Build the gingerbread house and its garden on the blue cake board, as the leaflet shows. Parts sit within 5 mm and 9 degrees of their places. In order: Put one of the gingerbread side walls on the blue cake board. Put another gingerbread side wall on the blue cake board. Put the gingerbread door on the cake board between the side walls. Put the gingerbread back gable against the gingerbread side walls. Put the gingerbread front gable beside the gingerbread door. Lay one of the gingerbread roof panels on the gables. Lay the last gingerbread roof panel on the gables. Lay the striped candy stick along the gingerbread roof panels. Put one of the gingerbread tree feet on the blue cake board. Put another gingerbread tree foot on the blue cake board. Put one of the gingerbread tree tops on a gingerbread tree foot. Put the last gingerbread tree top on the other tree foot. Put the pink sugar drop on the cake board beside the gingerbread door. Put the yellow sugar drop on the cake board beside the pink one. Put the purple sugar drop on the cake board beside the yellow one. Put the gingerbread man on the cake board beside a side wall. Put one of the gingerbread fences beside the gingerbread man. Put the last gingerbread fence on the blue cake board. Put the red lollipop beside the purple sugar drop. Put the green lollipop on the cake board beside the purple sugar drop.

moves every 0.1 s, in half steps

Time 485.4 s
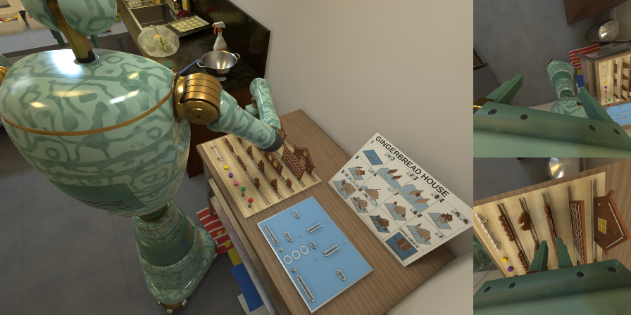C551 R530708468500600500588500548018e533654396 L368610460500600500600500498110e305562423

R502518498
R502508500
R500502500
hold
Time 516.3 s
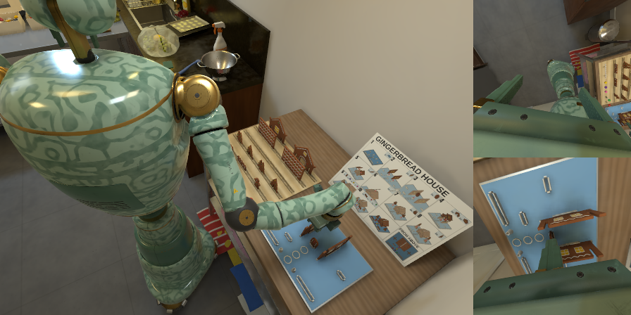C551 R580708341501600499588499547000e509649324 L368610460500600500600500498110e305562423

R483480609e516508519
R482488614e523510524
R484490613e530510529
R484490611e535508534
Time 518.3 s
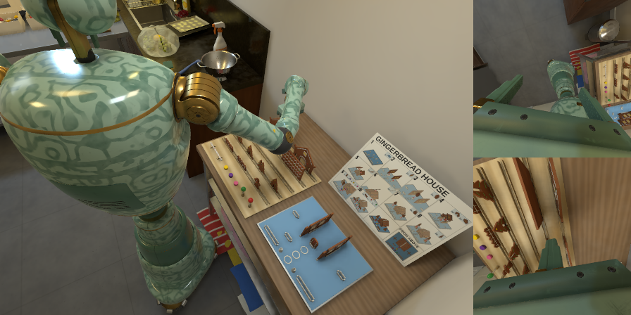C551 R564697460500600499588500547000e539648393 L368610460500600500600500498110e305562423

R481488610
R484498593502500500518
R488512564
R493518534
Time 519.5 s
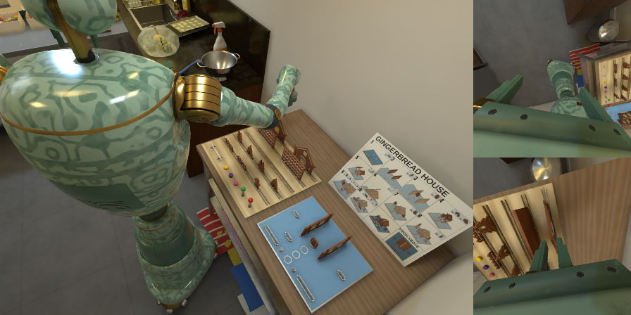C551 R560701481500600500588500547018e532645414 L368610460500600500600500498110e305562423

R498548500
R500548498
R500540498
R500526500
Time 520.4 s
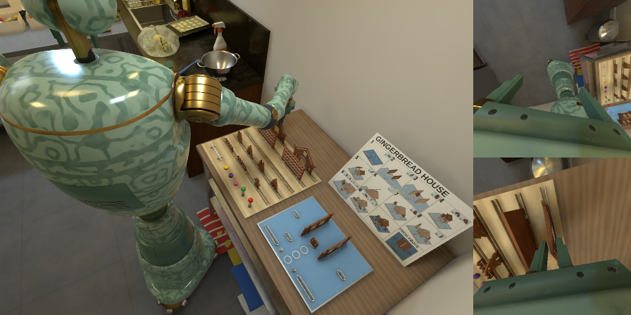C551 R560712481499600501588500548018e530646416 L368610460500600500600500498110e305562423

hold
hold
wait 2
R500486500
R500472500
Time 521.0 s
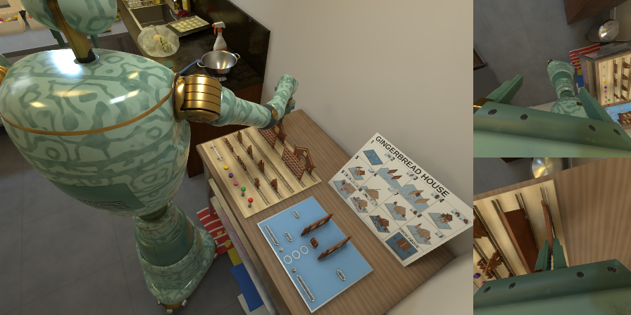C551 R560711481499600501588500548006e530646416 L368610460500600500600500498110e305562423

R500462498
R500464498
R500478498
hold
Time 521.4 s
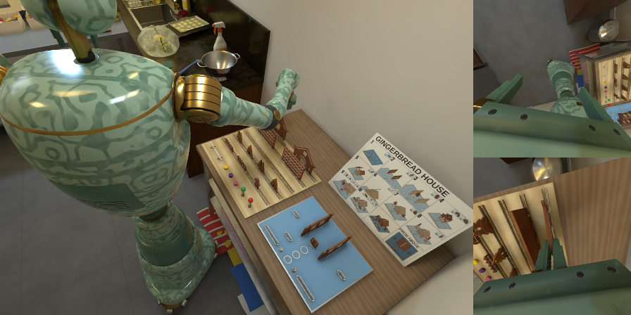C551 R560704481500600501588500548006e531646414 L368610460500600500600500498110e305562423

hold
R500474500
R500446498
R504424487
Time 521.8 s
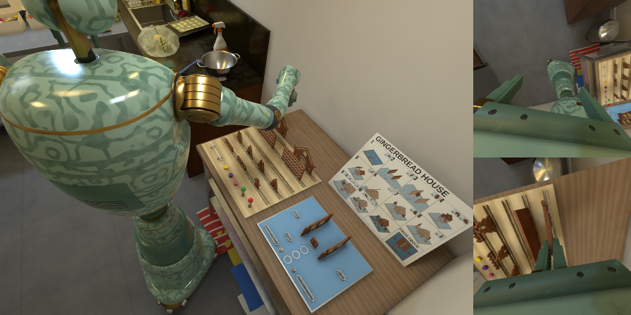C551 R560699481500600501588500548006e532645414 L368610460500600500600500498110e305562423

R509418474
R517424452
R524440428
R530466406498500500500e542496414
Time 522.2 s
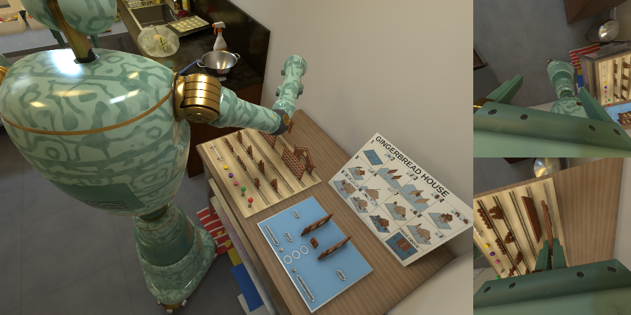C551 R563684471500600501588499548006e539643404 L368610460500600500600500498110e305562423

R533484398e536498405
R534494393e529496402
R534496393e520496404
R534498393e508500409
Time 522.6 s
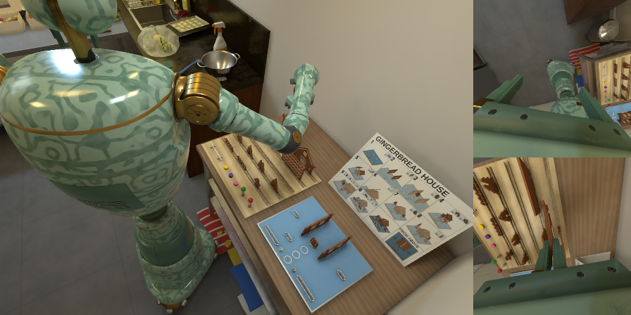C551 R570681449500600501588499548006e545643383 L368610460500600500600500498110e305562423

R536498393e499506414
R536498393e492510420
R534500393
R534500393e490494420
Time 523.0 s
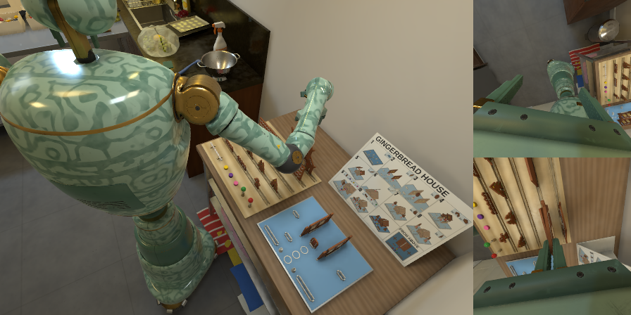C551 R577681427500600501588499548006e543645366 L368610460500600500600500498110e305562423

R536500393
R536498393498502500500
R536498393e481492434
R536498393
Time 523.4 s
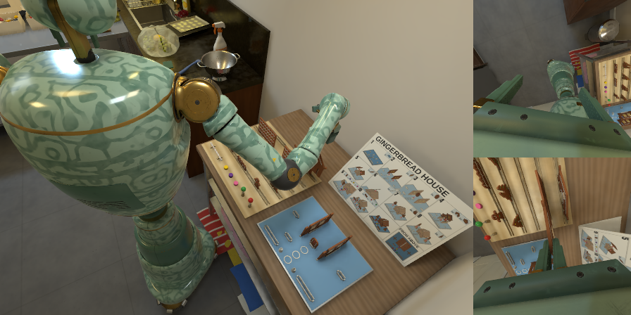C551 R584681405500600501588500547006e539644351 L368610460500600500600500498110e305562423

R536500393
R534500393e478496453
R534498393e483488454
R536498393
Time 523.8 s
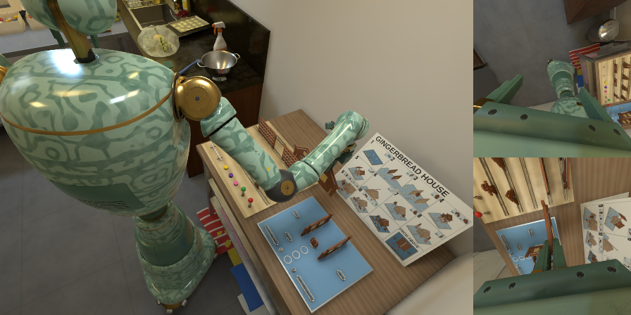C551 R591680382500600501588500547006e535643341 L368610460500600500600500498110e305562423

R536498393
R536500393
R536500395e492502491
R535506397498502498500e496504499
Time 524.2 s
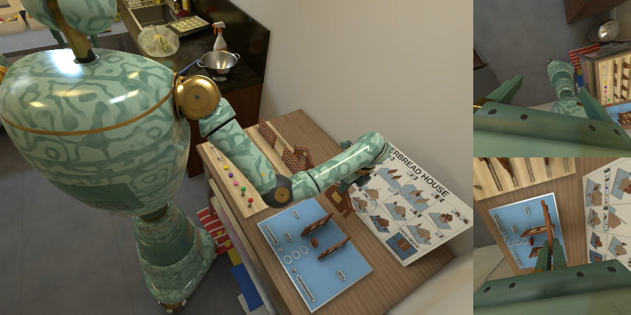C551 R599680360500600501588500547006e532643337 L368610460500600500600500498110e305562423

R530514406
R520528437
R510538469
R504530489
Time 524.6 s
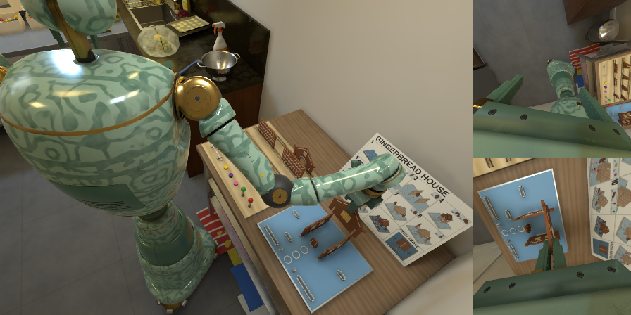C551 R603685346500600500589500546006e532644338 L368610460500600500600500498110e305562423

hold
R500502500
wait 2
R500500500
hold
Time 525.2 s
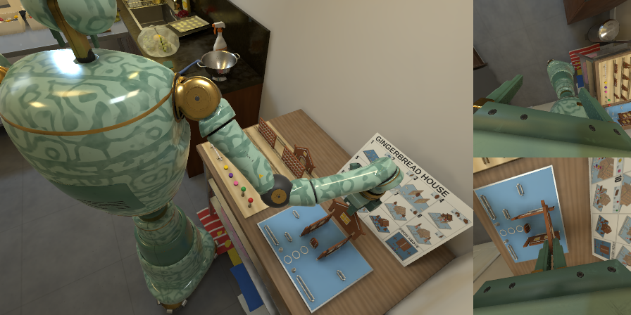C551 R603687345500600499589500546006e532644338 L368610460500600500600500498110e305562423

R498500500
hold
hold
R500508500
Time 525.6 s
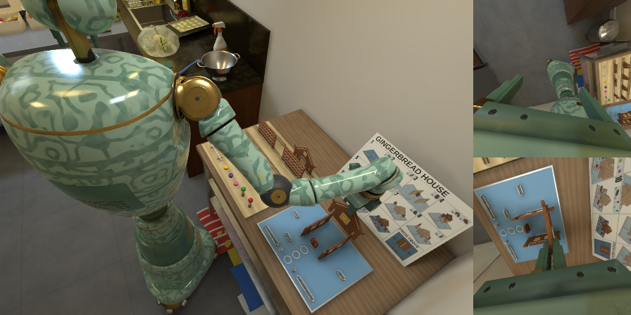C551 R603688345501600499589500546006e532644338 L368610460500600500600500498110e305562423

R500516500502500500500
R498520498
R498518498
R500522500
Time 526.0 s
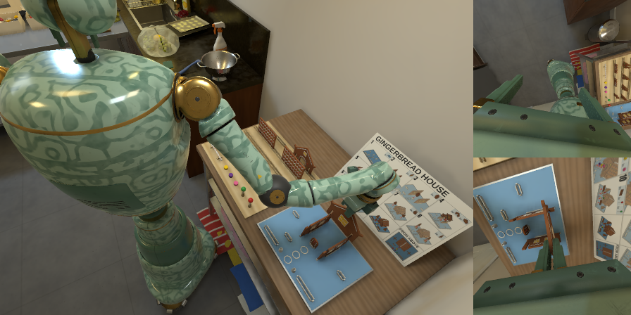C551 R603692345501600500589499546006e531646339 L368610460500600500600500498110e305562423

R500526500
R500532500
R500534500
R500530500
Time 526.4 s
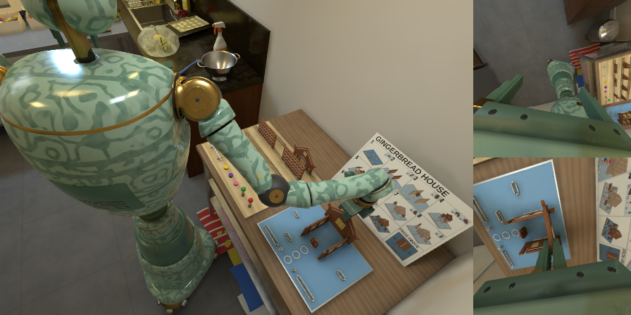C551 R603699345500600500589500546006e531647340 L368610460500600500600500498110e305562423

R500524500
R498526500
R500530500
R500532500
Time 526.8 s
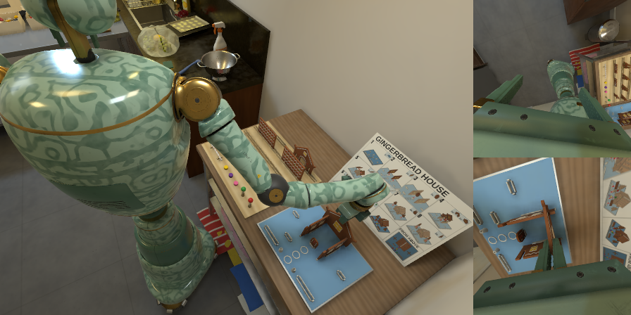C551 R603705345500600500589500546006e530648342 L368610460500600500600500498110e305562423

R500530500
R500522500
R500512500
R500504500
